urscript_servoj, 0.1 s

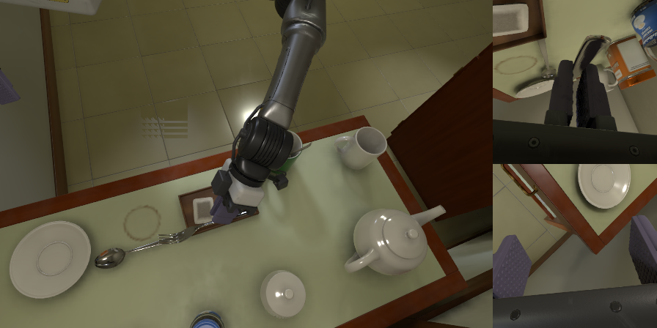R joints 146 -4 -130 118 -99 21 41, 420 107 246, 44 39 -81, 90 -10 44, 94. L joints 92 86 -105 99 -74 40 -72, 508 502 106, 55 -34 -76, 83 33 45, 8. Torso joints 240. Base. Camera 641 508 635, -42 6 -90, -9 99 10
servoj([2.5398, -0.0737, -2.2665, 2.0649, -1.7357, 0.3686, 0.7152]) # right
rq_move(0) # right
servoj([1.6023, 1.4986, -1.8301, 1.7345, -1.2888, 0.6924, -1.2589]) # left
rq_move(232) # left
set_torso([0.240])
set_base([0.000, 0.000, 0.0000])

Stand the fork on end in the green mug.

servoj([1.6504, 1.6225, -1.7777, 1.8943, -1.6402, 0.7557, -1.1244]) # left
rq_move(255) # left
set_base([0.000, 0.000, 0.0004])
